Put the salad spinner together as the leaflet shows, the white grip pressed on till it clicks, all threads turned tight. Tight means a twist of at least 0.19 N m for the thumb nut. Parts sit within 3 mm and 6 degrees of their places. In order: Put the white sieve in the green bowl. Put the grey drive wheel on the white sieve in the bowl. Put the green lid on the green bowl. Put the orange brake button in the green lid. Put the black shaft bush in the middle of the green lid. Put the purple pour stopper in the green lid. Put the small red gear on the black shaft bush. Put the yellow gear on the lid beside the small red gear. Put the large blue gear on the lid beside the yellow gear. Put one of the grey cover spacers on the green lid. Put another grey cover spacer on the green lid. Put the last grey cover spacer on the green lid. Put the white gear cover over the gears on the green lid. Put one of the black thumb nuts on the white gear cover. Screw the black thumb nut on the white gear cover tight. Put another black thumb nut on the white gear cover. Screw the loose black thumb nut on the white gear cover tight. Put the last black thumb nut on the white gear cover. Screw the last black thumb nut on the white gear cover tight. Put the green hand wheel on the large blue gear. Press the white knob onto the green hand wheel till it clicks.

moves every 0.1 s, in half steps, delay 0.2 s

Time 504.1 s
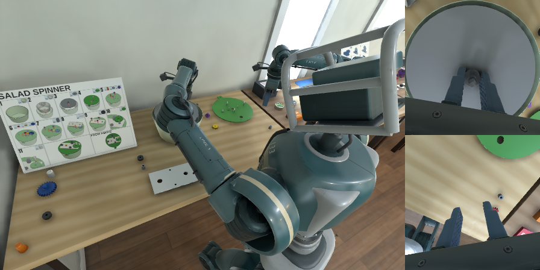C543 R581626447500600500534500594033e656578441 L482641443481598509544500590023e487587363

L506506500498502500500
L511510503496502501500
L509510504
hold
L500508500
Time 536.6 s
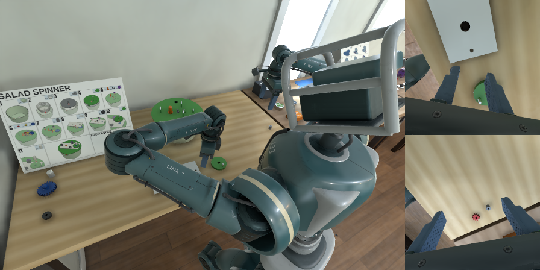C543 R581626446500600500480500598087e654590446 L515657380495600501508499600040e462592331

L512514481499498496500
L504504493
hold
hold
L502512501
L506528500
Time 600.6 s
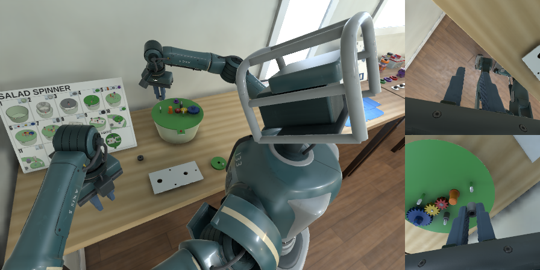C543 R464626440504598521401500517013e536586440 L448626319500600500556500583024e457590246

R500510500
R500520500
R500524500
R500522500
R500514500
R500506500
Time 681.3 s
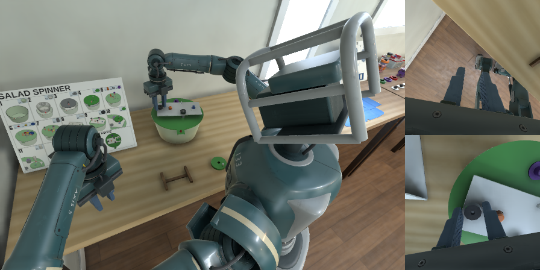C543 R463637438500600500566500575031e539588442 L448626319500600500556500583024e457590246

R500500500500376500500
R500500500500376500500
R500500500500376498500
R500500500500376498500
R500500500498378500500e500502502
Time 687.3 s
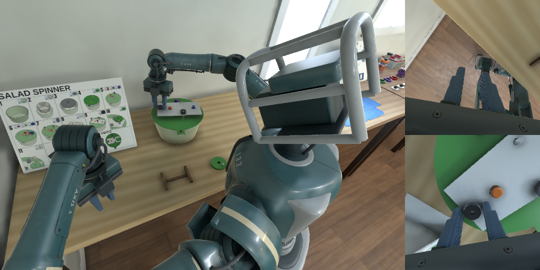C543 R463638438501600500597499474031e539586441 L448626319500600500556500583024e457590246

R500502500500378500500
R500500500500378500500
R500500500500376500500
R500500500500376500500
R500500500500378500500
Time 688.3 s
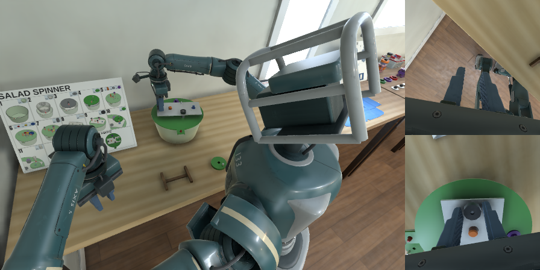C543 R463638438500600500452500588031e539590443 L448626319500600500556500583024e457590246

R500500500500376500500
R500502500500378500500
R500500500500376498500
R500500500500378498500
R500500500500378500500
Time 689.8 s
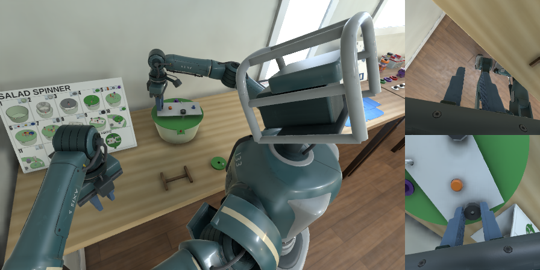C543 R463638438500600500489500401025e538594443 L448626319500600500556500583024e457590246

R500500500500622500500
R500500500500622500500
R500500500500622502500
R500500500502624501500
R500500500500624500500
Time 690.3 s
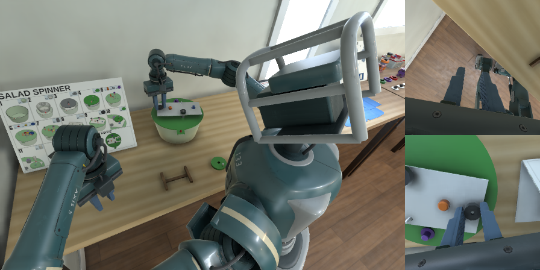C543 R463638438500600500411500454025e538592443 L448626319500600500556500583024e457590246

R500500500500624500500e500492498
R500500500500622500500
R500500500502624500500
R500500500502624500500
R500500500502624500500
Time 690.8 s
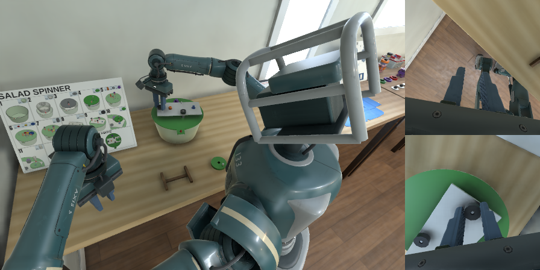C543 R463638438500600500413500550025e538591443 L448626319500600500556500583024e457590246

R500500500502622501500e504488499
R500500500502622501500
R500500500502624501500
R500500500502622500500
R500500500502622500500
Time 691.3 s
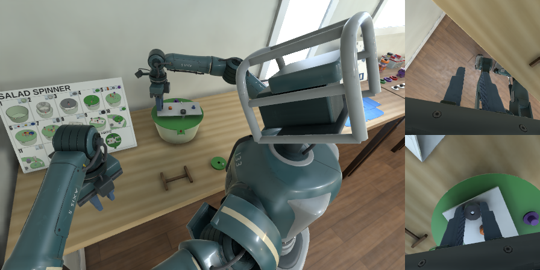C543 R463638438500600500506500600024e539589442 L448626319500600500556500583024e457590246

R500500500502622500500
R500500500502622500500
R500500500502624500500
R500500500502624500500e499484494
R500500500502624500500
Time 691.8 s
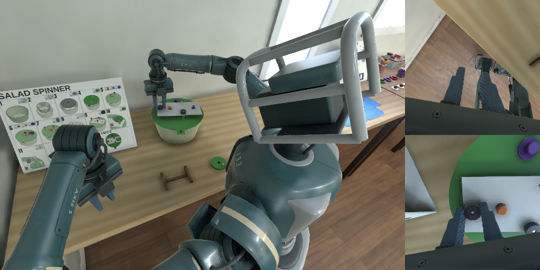C543 R463638438500600500596500529024e539588442 L448626319500600500556500583024e457590246

R500500500502624500500
R500500500500622500500
R500500500500624500500
R500500500500598500500
R500500500500550500500
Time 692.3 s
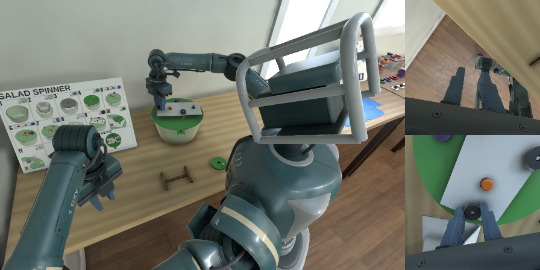C543 R463638438500600500569500427024e539585441 L448626319500600500556500583024e457590246

hold
hold
R500500500500500500510
R500500500500500500507
hold
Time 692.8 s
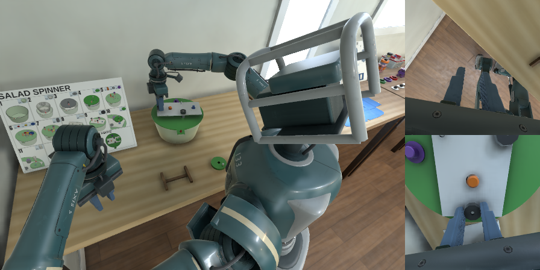C543 R463638438500600500541500409025e539584441 L448626319500600500556500583024e457590246

hold
R500500500500492500500
R500500500500452500500
R500500500500408500500
R500500500500386498500
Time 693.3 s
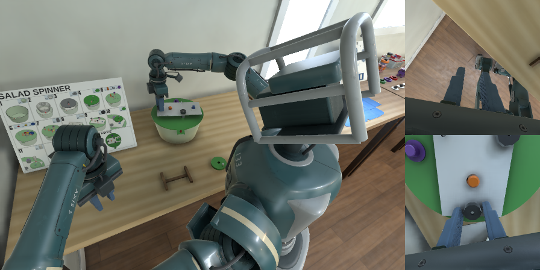C543 R463638438500600500546500411031e539584441 L448626319500600500556500583024e457590246

R500500500500382498500
R500500500500380500500
R500500500498380500500
R500500500498380500500
R500502500500380500500
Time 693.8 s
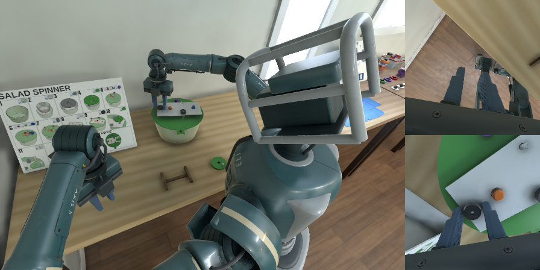C543 R463638438500600500598500482031e539587442 L448626319500600500556500583024e457590246

R500500500500380500500e500498500
R500500500500380500500
R500500500500380500500
R500500500500382500500
R500500500500380500500
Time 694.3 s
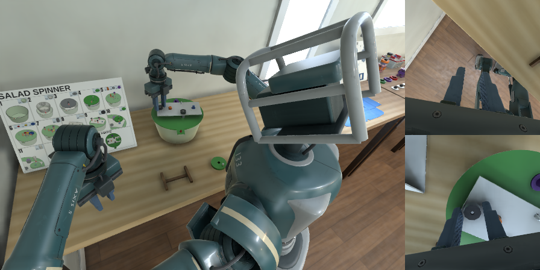C543 R463638438500600500553500585031e539588442 L448626319500600500556500583024e457590246

R500500500500380500500
R500500500500380498500
R500500500500380498500
R500500500500382500500
R500500500498388500469
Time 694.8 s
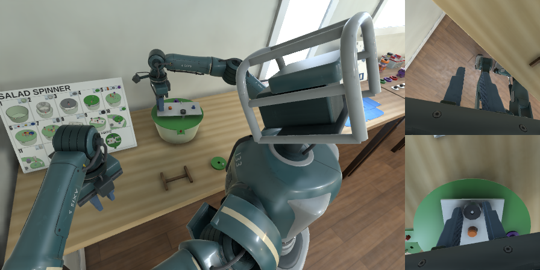C543 R463638438500600500460500592031e539590443 L448626319500600500556500583024e457590246

R500500500498428500500
R500500500500472500500
hold
R500502500500506500500
R500502500500542500500
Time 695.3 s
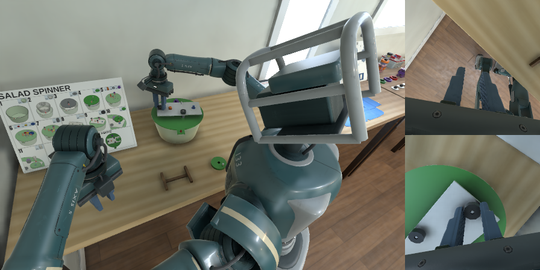C543 R463638438500600500408500540025e539591443 L448626319500600500556500583024e457590246

R500502500500580500500
R500504500500600500500
R498504500500604500500
R498506500500606500500e501490498
R498506500502606500500
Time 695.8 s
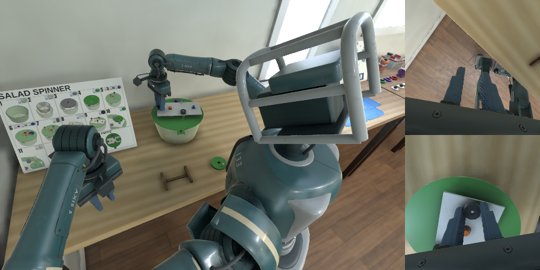C543 R464638438500600500436500577025e539591443 L448626319500600500556500583024e457590246

R498506500502604500500
R498508500502604500500
R498508500502606500500
R498508500502602500500
R498508500502592500500
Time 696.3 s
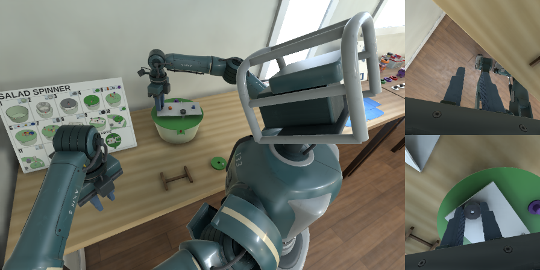C543 R464638438500600500535500594025e539589442 L448626319500600500556500583024e457590246

R499508502502580500500
R499508502502574500500
R500508502502572500500
R500508502502574500500
R500508502502574500500
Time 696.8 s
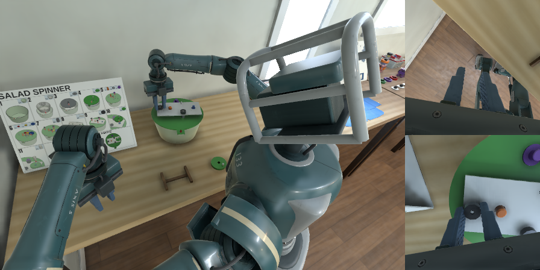C543 R463638438500600500590500544025e539588442 L448626318500600500556500583024e457590246

R500508502500572500500
R500508500500568500500
R500508502500546498500
R500508502500520498500
hold
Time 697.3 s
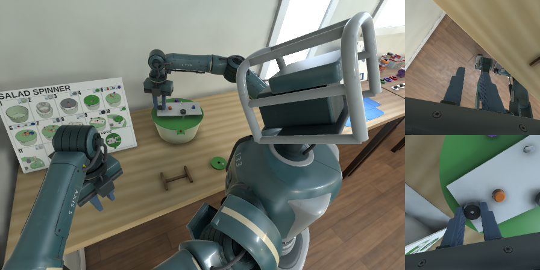C543 R463638438499600500599501488024e539587442 L448626319500600500556500583024e457590246

hold
R500508500500502500510
hold
hold
hold
R500490502 L496502501500496500519
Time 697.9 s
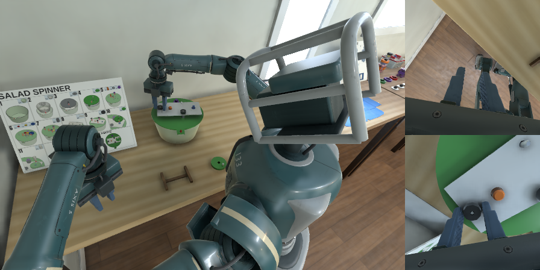C543 R463639438500600500598500480034e539587442 L448626319500600500556500583024e457590246

R500476502 L486508501500486500500
R512462499 L472518505500472500500
R535456500e532470513 L458526506500458500500
R564462501 L447532509500448500500
R591476502 L436538510500438502500
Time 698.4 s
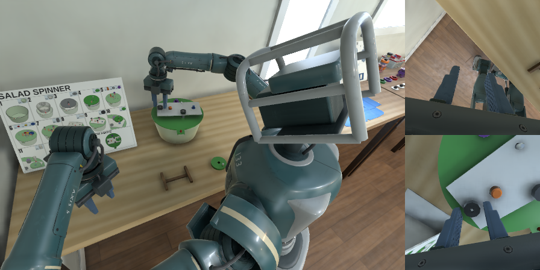C543 R464636438500600500598500480034e540585442 L446627319500600500550500586040e456590247

R605490499 L433542511499432502500
R611494499 L431542511499430502500e486498526
R611494499 L431542511500432502500
R611494499 L431540511500432502500
R611494499 L431542511500430500500
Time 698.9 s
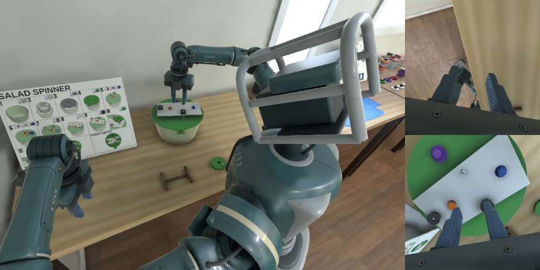C543 R487629438499600500598501480034e561581452 L429638322500600500493500600043e453592251

R609494500 L431540513500430502500
R605494501 L431540513500432502500
R599494500 L431540511500432502500
R582496500 L431542511500432502500
R560498500 L431542511499432502500e484510551
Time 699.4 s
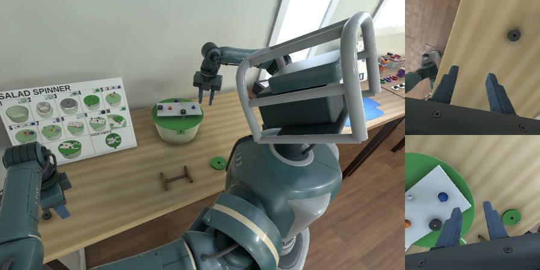C543 R515627438499600500598501480034e588585457 L410649325500600500436500577043e449594260

R537498501 L433540513499434502500e487506555
L439534511500440502500e488510552
L452528508500454502500
R500500498 L465520507500466502500
L479512505500480502500
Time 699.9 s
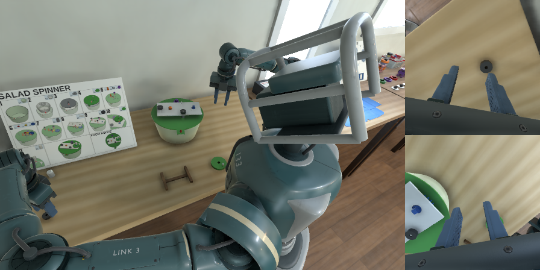C543 R529626439500600500598500480034e601589456 L393659328501600500404501527043e445597274

hold
hold
hold
L501512506500504500500
L500524510500506500500
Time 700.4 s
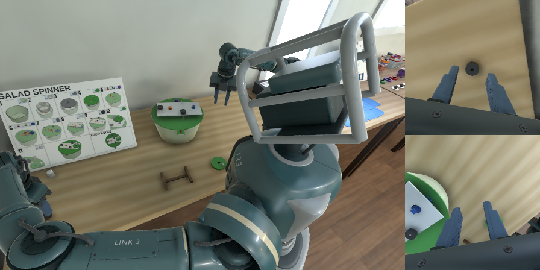C543 R529626438500600500598500480034e601589457 L388662329500600500401500510043e444599279

L500538510500506500500
L500542506
L500540502
L500530500
L500516500
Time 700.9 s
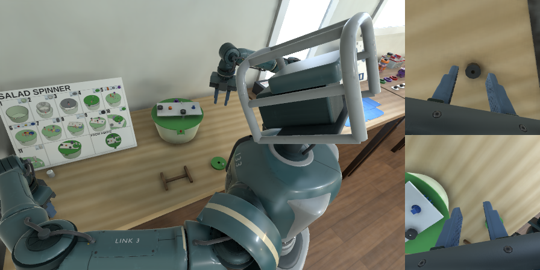C543 R529626438500600500598500480034e600589457 L388669330500600500401500514043e443602281

hold
hold
hold
L500500498500500500460
L500500498500500500460
L500500500500500500462
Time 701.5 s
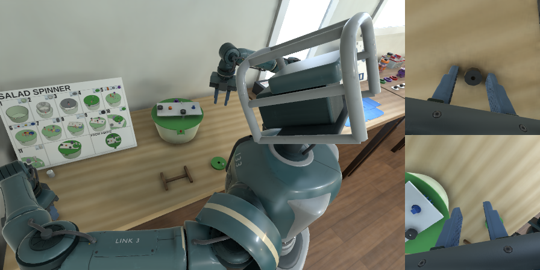C543 R529626438500600500598500480034e600589457 L388673331500600500401500514043e443604281

hold
hold
hold
L500490500
L500474500
L502452501500502500500
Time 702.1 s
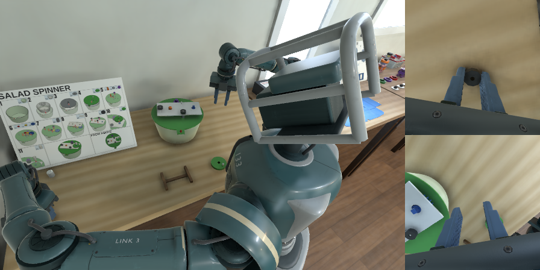C543 R529626438500600500598500480034e600589457 L388673331500600500401500514024e443604281

L511434501500504500500
L524428506500518500500
L542432510500540500500
L557434513500558498500
L567432514500566498500
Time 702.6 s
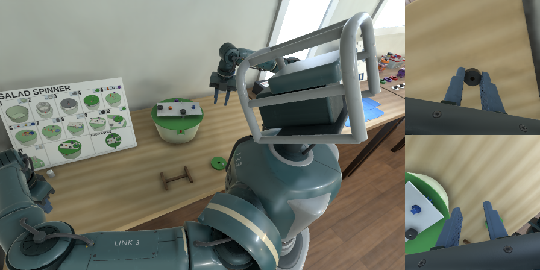C543 R529626438500600500598500480034e600589457 L390660331500600500402500519024e444598278

L572426517500568498500
L574424517500568498500
L572424517499568496500e511466485
L572426517499568496500e510466491
L572426517500570498500e511468493
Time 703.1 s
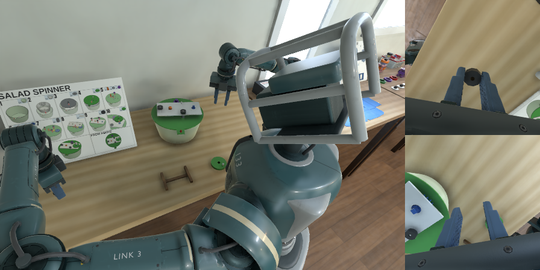C543 R529626438500600500598500480034e600589457 L407642335499600500428499570024e446591270

L572426517501568498500
L572424517501568498500
L574426517500568498500
L572426517500568498500
L572424517500568498500e510464516
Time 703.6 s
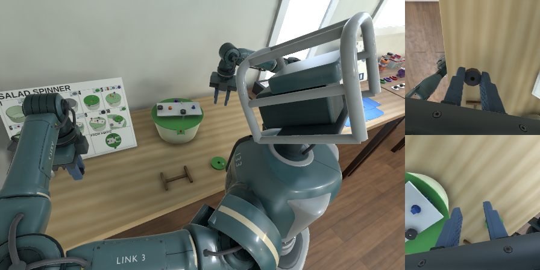C543 R529626438500600500598500480034e600589457 L426622339500600501483499599024e449583269

L570428516500564498500e518450514
L564436515500558500500e524442513
L550448512500548500500e521454511
L535464508500534498500e513472509
L520478505500520498500
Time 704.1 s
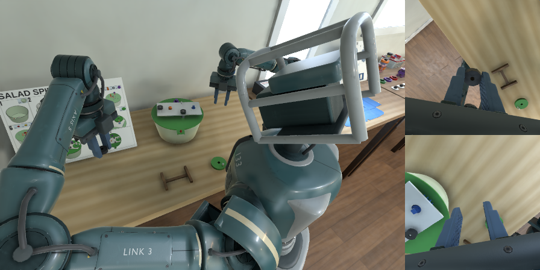C543 R529626438500600500598500480034e600589457 L445603343500600500541500591024e453572272

hold
hold
hold
hold
B500500499
B501499492
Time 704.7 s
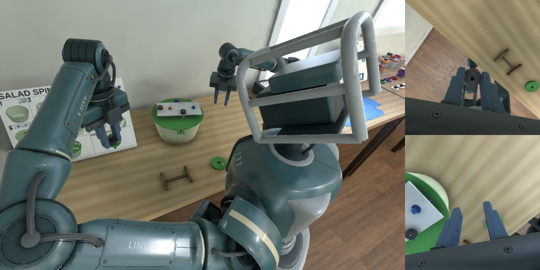C543 R529626438500600500598500480034e600589457 L450598344500600500556500583024e454568274

B503496479
B505493463
R501502504 B506490450
B507488439
B508487431
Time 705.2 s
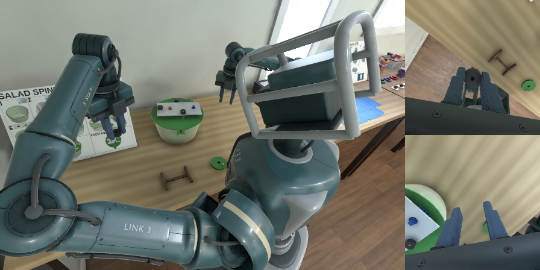C543 R537626443500600500596500473034e608589456 L451598355500600500562500579024e451568282

B509486426
B509486425
B508486428
B507488433
B506489442
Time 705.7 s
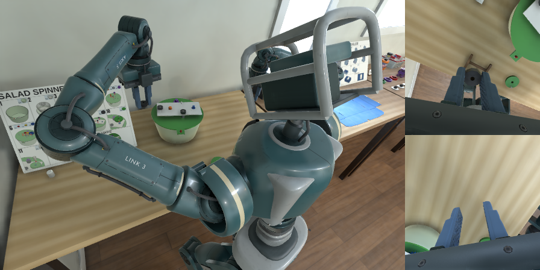C543 R569626454500600500586500449034e639589449 L463598391500600500580500560024e444568319

B506492454
B504494468
B502497483
hold
hold
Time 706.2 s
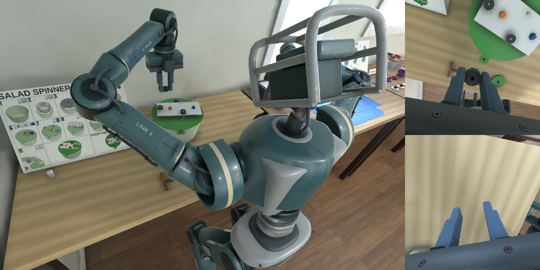C543 R590626457500600500576500435034e661589438 L475598412500600499589500546024e445568348

hold
L500500500
hold
hold
L500500500500498500500
L500502502500490500500
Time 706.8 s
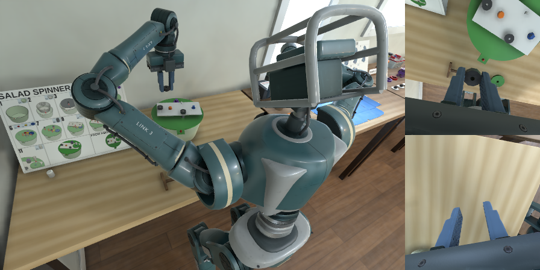C543 R591626456500600500576500435034e662589437 L476598413500600500589500545024e445568349

L501504506500480500500
L503508512500464500500
L504512516500450500500
L504516517500438502500
L505518519500430502500e510488506
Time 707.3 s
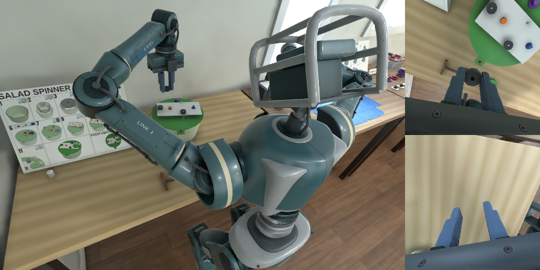C543 R591626456500600500576500435034e662589437 L476599414500600500579500562024e446567350

L507516519502428500500e512484505
L507516519502428500500
L505516519500428500500
L505518519500428500500
L505516519500428502500
